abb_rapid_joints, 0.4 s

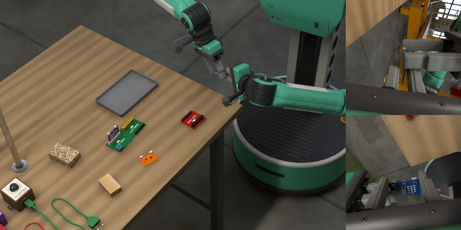R joints 102 43 -90 105 -71 75 -90, 567 -110 161, 3 37 -93, -46 -82 -34, 51. L joints 68 19 -61 84 -51 73 -154, 552 -88 158, -47 -82 -32, -15 -29 95, 14. Torso joints 495. Camera 1812 534 1427, -58 -39 -72, -50 86 -6
T_ROB_R: MoveAbsJ [101.7,42.7,-90.0,105.2,-71.3,75.0,-89.7], vmax, fine, tool0;
T_ROB_R: g_MoveTo 50.9;
T_ROB_L: MoveAbsJ [68.5,19.4,-61.2,83.9,-50.6,72.9,-153.5], vmax, fine, tool0;
T_ROB_L: g_MoveTo 13.5;
Set_torso [495.3];

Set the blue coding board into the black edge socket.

T_ROB_R: MoveAbsJ [101.9,42.4,-90.1,105.2,-71.6,75.1,-89.5], vmax, fine, tool0;
T_ROB_R: g_MoveTo 62.9;
T_ROB_L: g_MoveTo 0.0;
